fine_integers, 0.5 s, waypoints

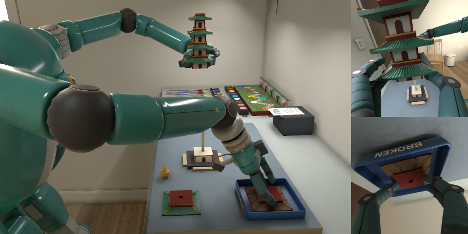R 678 -223 50, 52 0 -85, 17 98 10, 52, tips 0 -30 146, 12 35 146, -12 42 147. L 548 125 293, -1 -100 -4, -98 1 -21, 56, tips 0 29 145, 12 -58 147, -12 -29 148. Base. Camera 459 -795 464, 1 93 -36, 100 -2 -3
67841,-22344,5042,2546,25843,656,5166,0,-3036,14571,1152,3491,14623,-1152,4190,14653,54791,12459,29312,11169,-13978,13420,5573,0,2948,14546,1151,-5788,14699,-1151,-2881,14785,0,0,0

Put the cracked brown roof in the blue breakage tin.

67859,-22345,5095,2542,25839,658,6026,0,-3540,14599,1151,3994,14644,-1152,4673,14654,54788,12465,29328,11168,-13976,13423,4042,0,1573,14216,1152,-5858,14673,-1152,-704,14189,-9,-13,1
